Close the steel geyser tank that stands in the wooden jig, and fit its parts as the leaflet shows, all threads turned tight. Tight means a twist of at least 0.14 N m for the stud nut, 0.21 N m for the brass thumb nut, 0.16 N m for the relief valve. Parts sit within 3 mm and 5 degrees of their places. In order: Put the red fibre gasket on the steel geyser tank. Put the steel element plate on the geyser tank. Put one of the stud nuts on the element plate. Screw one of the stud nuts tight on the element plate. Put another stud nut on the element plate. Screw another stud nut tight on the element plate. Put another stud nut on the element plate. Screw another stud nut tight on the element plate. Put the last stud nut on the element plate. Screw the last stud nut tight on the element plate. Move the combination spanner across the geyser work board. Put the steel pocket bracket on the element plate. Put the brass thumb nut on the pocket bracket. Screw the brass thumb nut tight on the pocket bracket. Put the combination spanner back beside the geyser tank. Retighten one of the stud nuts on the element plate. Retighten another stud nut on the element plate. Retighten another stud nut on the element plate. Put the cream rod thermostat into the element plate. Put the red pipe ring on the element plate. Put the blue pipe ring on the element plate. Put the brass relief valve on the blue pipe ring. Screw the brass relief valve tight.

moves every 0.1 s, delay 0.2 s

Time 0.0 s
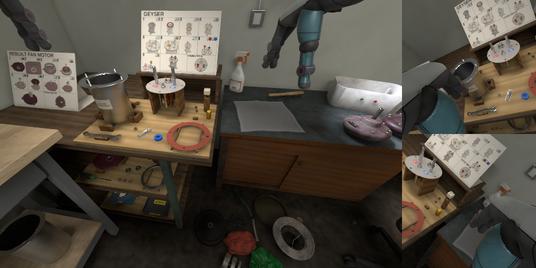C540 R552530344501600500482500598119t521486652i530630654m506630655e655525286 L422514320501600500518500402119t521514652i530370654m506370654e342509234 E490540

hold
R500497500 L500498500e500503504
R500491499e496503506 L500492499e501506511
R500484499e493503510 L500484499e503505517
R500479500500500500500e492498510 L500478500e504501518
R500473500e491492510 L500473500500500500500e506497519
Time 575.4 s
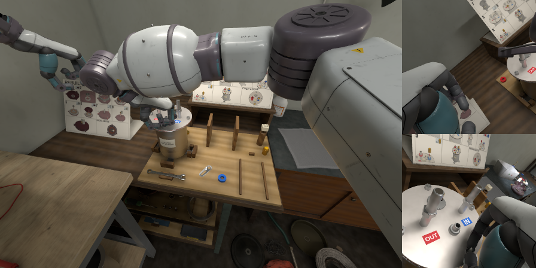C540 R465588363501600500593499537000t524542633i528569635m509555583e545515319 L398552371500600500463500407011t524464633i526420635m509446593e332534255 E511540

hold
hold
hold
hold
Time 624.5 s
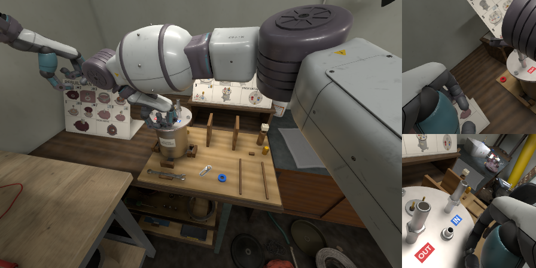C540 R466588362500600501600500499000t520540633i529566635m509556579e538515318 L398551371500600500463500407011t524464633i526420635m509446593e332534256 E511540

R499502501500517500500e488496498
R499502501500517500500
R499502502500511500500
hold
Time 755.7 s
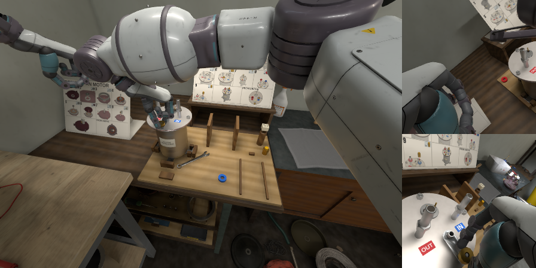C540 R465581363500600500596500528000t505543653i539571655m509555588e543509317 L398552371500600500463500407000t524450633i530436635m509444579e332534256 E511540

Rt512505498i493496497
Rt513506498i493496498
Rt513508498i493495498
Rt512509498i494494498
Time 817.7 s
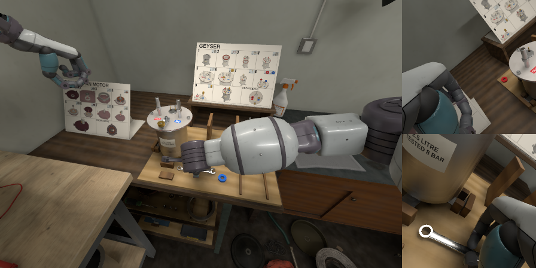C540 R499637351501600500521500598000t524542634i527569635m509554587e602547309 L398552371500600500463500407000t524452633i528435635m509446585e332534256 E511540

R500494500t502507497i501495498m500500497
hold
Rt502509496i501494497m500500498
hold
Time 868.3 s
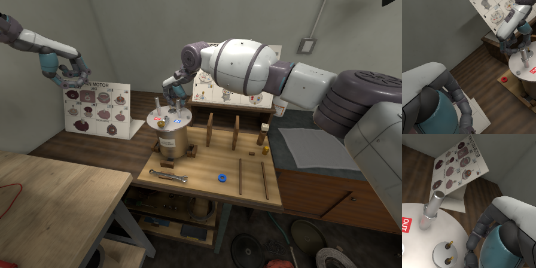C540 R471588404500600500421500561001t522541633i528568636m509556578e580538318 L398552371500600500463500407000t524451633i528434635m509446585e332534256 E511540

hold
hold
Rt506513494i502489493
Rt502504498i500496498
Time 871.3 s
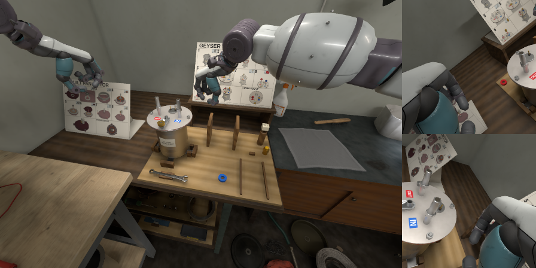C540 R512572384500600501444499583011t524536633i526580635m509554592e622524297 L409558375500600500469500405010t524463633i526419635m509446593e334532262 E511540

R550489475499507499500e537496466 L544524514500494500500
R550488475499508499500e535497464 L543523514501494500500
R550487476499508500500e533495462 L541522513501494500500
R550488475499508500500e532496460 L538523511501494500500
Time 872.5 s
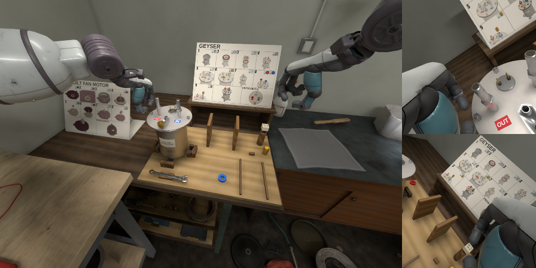C540 R576557352500600501475499597011t524536633i526580635m509554592e661523245 L445582386500600500484499401010t524463633i526420635m509446593e349526290 E511540

R550489475499507499500e513503456
R549488475499508500500e511504457 L499500500500499500500
R548489475499508500500
R546490477500508499500 L500499500
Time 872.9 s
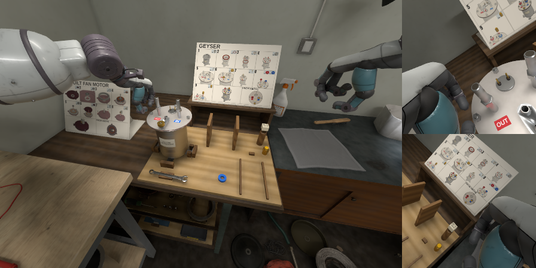C540 R597552341500600500486500599011t524536633i526580635m509554592e667525225 L445582386500600499484499401010t524463633i526420635m509446593e349526289 E511540

R542495479499508499500
R536497482499507500500
R527503487
R519508491
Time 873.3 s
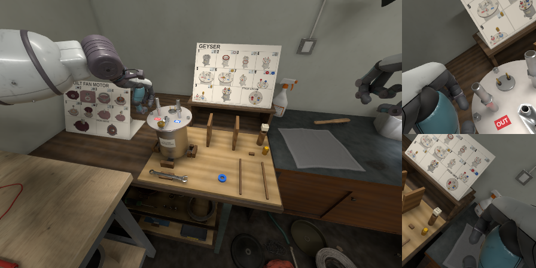C540 R614549332500600500497500600011t524536633i526580635m509554592e669530211 L445582386500600500485500401010t524463633i526420635m509446593e349526290 E511540

R509507496500500499500
R503503499
hold
hold
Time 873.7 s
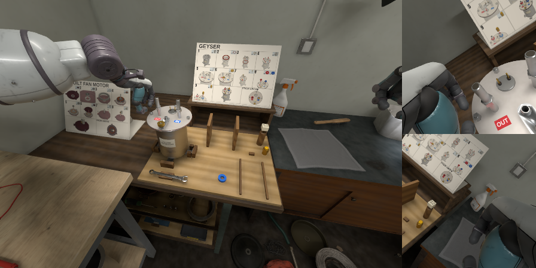C540 R620552330500600500498500600011t524536633i526580635m509554592e670531206 L445582386500600500485500401010t524463633i526420635m509446593e349526290 E511540

L504505503501496500500
L507510505501493499500
L506514505500494500500
L502513503500497500500
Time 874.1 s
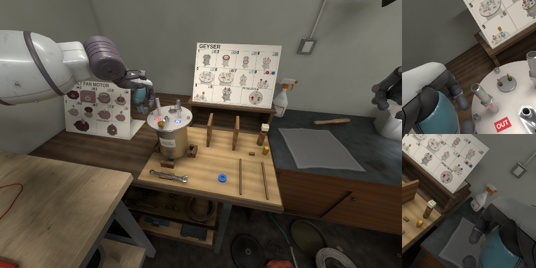C540 R620552330501600500498500600011t524536633i526580635m509554592e670531206 L446584388500600500490500401010t524463633i526420635m509446593e350527292 E511540

L501509501
hold
hold
hold
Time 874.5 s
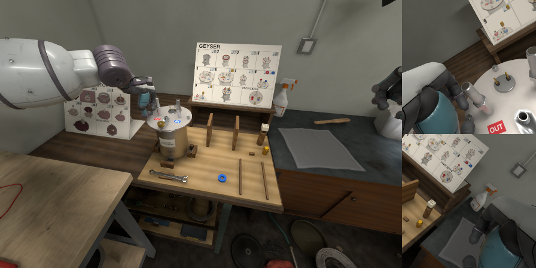C540 R620552330501600500498500600011t524536633i526580635m509554592e670531206 L447588388500600500492500400010t524463633i526420635m509446593e351527293 E511540

L500500500
L500502500
L500504500
L500504500500499500500
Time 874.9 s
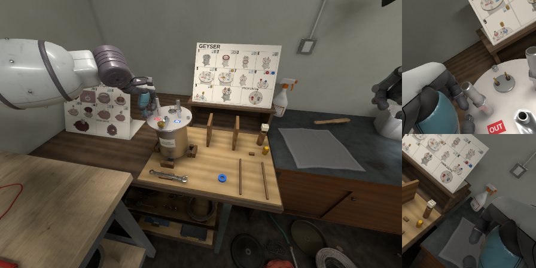C540 R620552330501600500498500600011t524536633i526580635m509554592e670531206 L447588388500600500492500400010t524463633i526420635m509446593e351528293 E511540

L500504500
L500504500
L500500500
Li500500501
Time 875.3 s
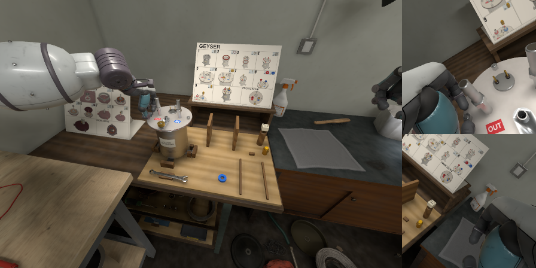C540 R620552330501600500498500600011t524536633i526580635m509554592e670531206 L447589388500600500493501400010t524463633i526420635m509446593e351528293 E511540

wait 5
L500500501t500497500i500504500
L500500502t500496500i500505500
Lt500496500i500505500
Lt500502500i500505500
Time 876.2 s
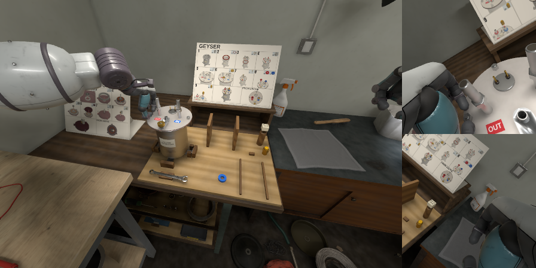C540 R620552330501600500498500600011t524536633i526580635m509554592e670531206 L447589388500600500493500400008t524462633i526422635m509446593e351528293 E511540

Li501505500
Li501505500
Li501505500
Li500505500
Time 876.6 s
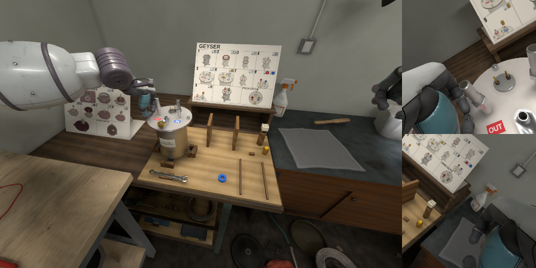C540 R620552330501600500498500600011t524536633i526580635m509554592e670531206 L447589389500600500493500400005t524462633i527427635m509446593e351528293 E511540

Lt501499500i500500499
Lt501495499i501503498m500500498
Lt501489496i501508495m500501496
Lt502485494i503513493
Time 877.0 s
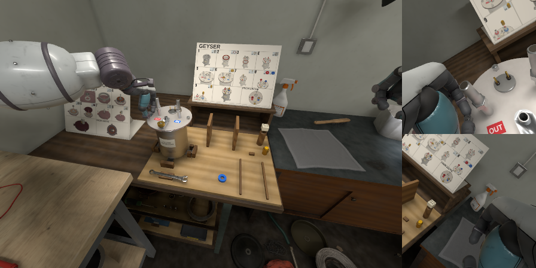C540 R620552330501600500498500600011t524536633i526580635m509554592e670531206 L447589389500600500493500400003t524462633i528431635m509446593e351528293 E511540

Lt502486494i503513492m500500496
Lt502484494i501515492m500500496
L501500500499501501500t502484493m500500496
Lm500500496
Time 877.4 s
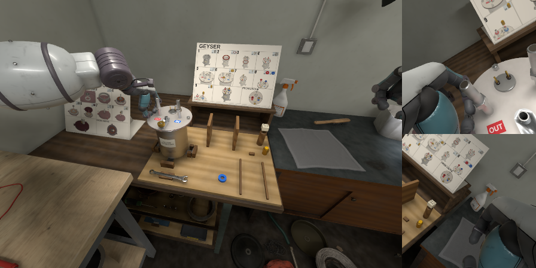C540 R620552330501600500498500600011t524536633i526580635m509554592e670531206 L447589389500600500493500400000t524459633i536434634m509446588e351528293 E511540

Li503516490m500500496
L498501500500501500500
L499501501500507500500m500500497
L500501501500515500500
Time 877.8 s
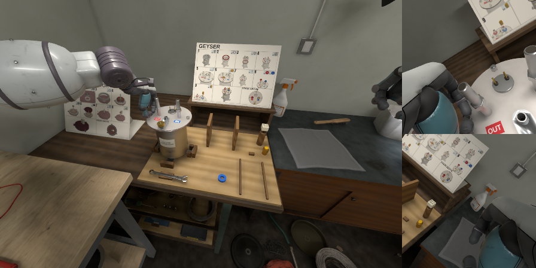C540 R620552330501600500498500600011t524536633i526580635m509554592e670531206 L447589389499600500492500400000t523459633i528432636m509446583e352528294 E511540

L500501501500519500500m500499498
L500501501500518499500
L500501501500511499500m500498498
hold
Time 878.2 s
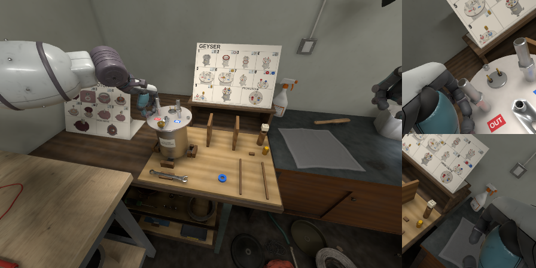C540 R620552330501600500498500600011t524536633i526580635m509554592e670531206 L447589389499600500472500404000t524460633i528432636m509446580e350529292 E511540

hold
L501501500500506500500
L501501500500511500500
L500501501500509500500
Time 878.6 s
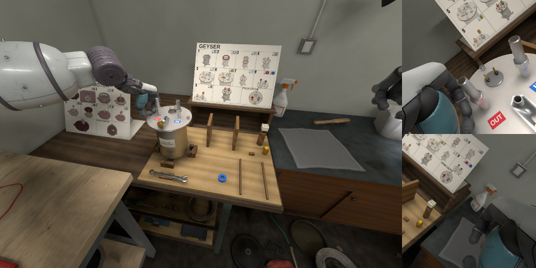C540 R620552330501600500498500600011t524536633i526580635m509554592e670531206 L447589389500600500465500406001t525460634i528432636m509444578e349530291 E511540

L500501501
hold
hold
L500501500500505500500e500498499
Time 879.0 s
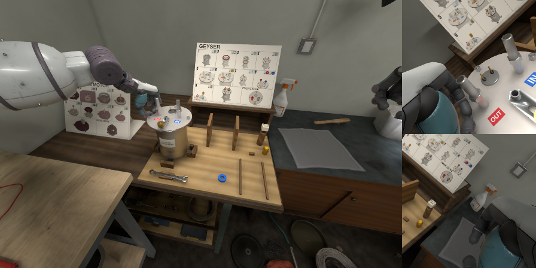C540 R620552330501600500498500600011t524536633i526580635m509554592e670531206 L447589389499600500456500410002t525460634i528432636m509444578e349530291 E511540

L500501500500509500500e499498498
L500501501500507500500
hold
hold
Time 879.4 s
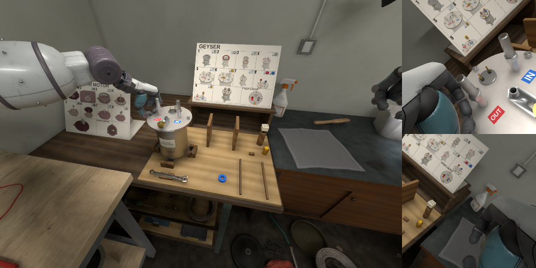C540 R620552330501600500498500600011t524536633i526580635m509554592e670531206 L447589389499600500450500414002t526460634i528432636m509444578e349530290 E511540

L500501500500501499500
hold
hold
L501502500500505500500
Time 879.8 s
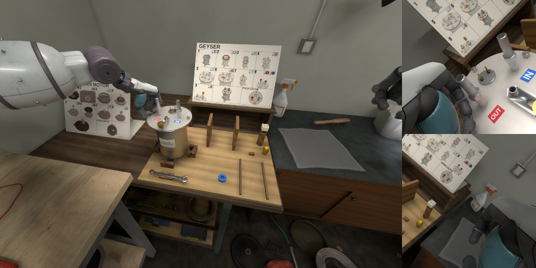C540 R620552330501600500498500600011t524536633i526580635m509554592e670531206 L448589389500600500448500414002t526460634i528432636m509444578e349530290 E511540

L501502500500509500500
L501502500500508500500
hold
hold
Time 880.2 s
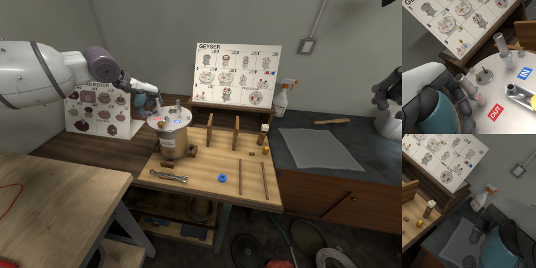C540 R620552330501600500498500600011t524536633i526580635m509554592e670531206 L448589389500600500441500419002t526460634i528432636m509444578e349530290 E511540

L501502500500505500500
L501502500500510500500
L501502500500508500500
hold
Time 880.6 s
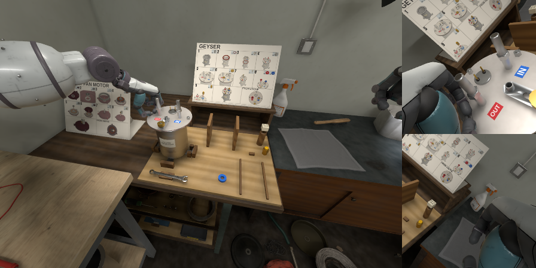C540 R620552330501600500498500600011t524536633i526580635m509554592e670531206 L448589389500600500436500423002t526460634i528432637m509444578e349531290 E511540

hold
L501502500499506500500
L501502500499510500500
L501502500500508500500
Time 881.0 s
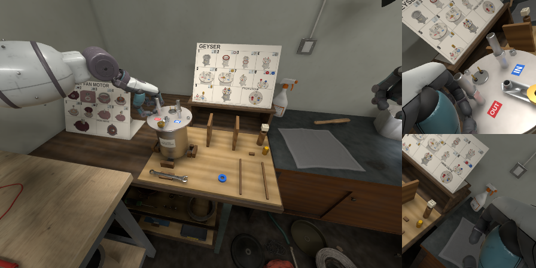C540 R620552330501600500498500600011t524536633i526580635m509554592e670531206 L448589389500600500433500425002t527460634i528432637m509444578e349531290 E511540

hold
hold
L501502500500505500500
L501502500500509500500e501498504
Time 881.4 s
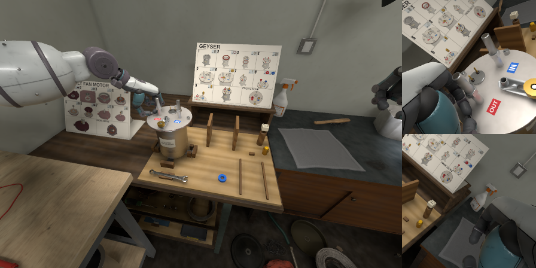C540 R620552330501600500498500600011t524536633i526580635m509554592e670531206 L448589389500600500427500431002t527460634i528432637m509444578e349531291 E511540

L501502500500508500500t498483492i503517489
hold
hold
hold
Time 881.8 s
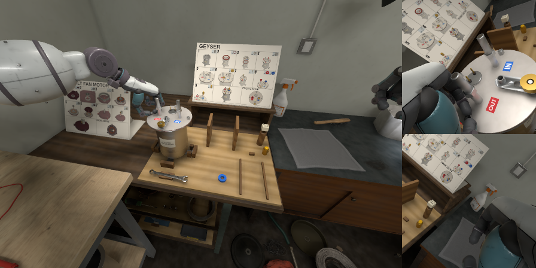C540 R620552330501600500498500600011t524536633i526580635m509554592e670531206 L448589389500600500421500438002t527460634i527432637m509444578e350531292 E511540

L500500500
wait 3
Lt498490495i502511493
L500501500t500498499i501502499
L501502500t500501500i500499500
hold
Lt500501500i500498500
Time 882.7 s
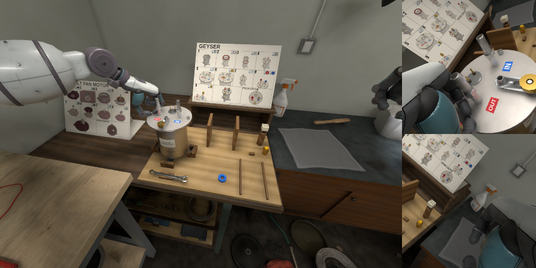C540 R620552330501600500498500600011t524536633i526580635m509554592e670531206 L448589389500600500421500438003t527461634i527432637m509444578e350531292 E511540

Lt500502500
Lt500505500i499495500
Lt499508500i498488499m500501506
Lt498506500i498485499m500501507
Lt498501500i499488499m500500507
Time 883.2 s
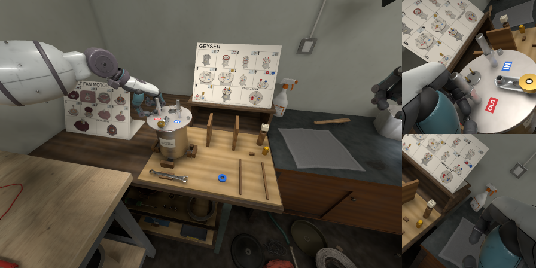C540 R620552330501600500498500600011t524536633i526580635m509554592e670531206 L448589389500600500421500438009t527465634i527428636m509444579e350531292 E511540

Lt498497500i499498500m500500507
Lt499496499i500503500m500500506
L500499500t499497499i500504500m500501505
Lt500497500
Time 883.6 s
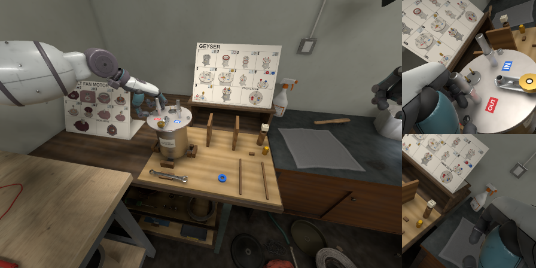C540 R620552330501600500498500600011t524536633i526580635m509554592e670531206 L448589389500600500421500438015t525466634i526417635m509445590e350531292 E511540

Li500501500
Lt500499500i500501500m500500501
hold
L499500501500497500500i500502500
L499499501499491500500i500501500
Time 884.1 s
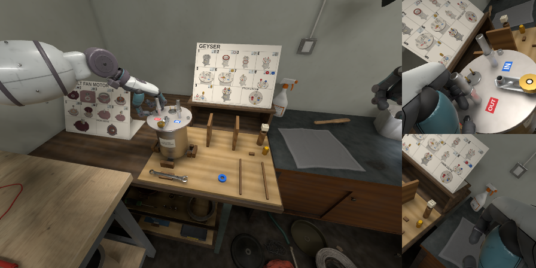C540 R620552330501600500498500600011t524536633i526580635m509554592e670531206 L448589389500600500421500438011t524464633i526419635m509446592e350531292 E511540

L498499501499486500500t500497499i500504499m500500498
L498499501500483500500t500499500i500501500m499500500
L498500501501483500500t500498499i500502499m500500499
L498500501501483500500t500500501i500499501m500500501
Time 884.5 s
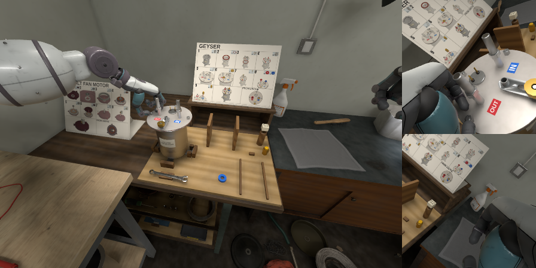C540 R620552330501600500498500600011t524536633i526580635m509554592e670531206 L448589389500600499431499428008t524462633i526422635m509446592e349530291 E511540

L497500501500483500500e500496499
L497500500500483500500
L498500500500483500500
L497501500500483501500
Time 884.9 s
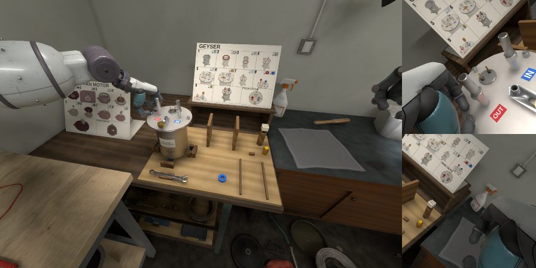C540 R620552330501600500498500600011t524536633i526580635m509554592e670531206 L447589390500600499449500414008t524462633i526422635m509446592e349530290 E511540

L498501500500486501500
hold
L500500500501498500500
hold
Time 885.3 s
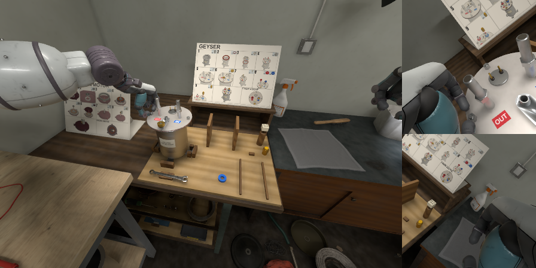C540 R620552330501600500498500600011t524536633i526580635m509554592e670531206 L445589390500600499472499404008t524462634i526422636m509446593e349529291 E511540

L500500500500500500500
Lt500497500i500503500
L500501499t500495500i501505500
Lt500499500i501505500
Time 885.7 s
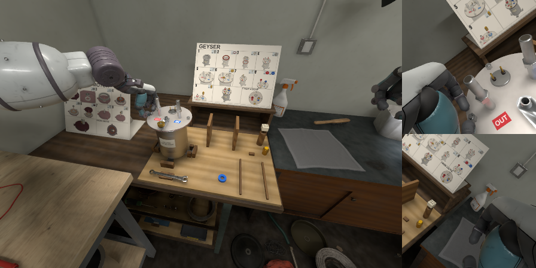C540 R620552330501600500498500600011t524536633i526580635m509554592e670531206 L446589390500600500472500404008t524462634i526422636m509446593e349529291 E511540

L500501499t500501500i500505500
Li500505500
Li500505500
Li501505500
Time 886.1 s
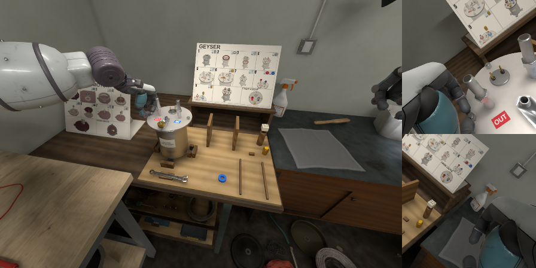C540 R620552330501600500498500600011t524536633i526580635m509554592e670531206 L445589389500600500472500404004t524460634i527427636m509446593e349530290 E511540

Lt500497499i500502499
Lt501490496i501506495m500500497
Lt502485493i503511492m500501496
Lt502485493i503513492m500500496
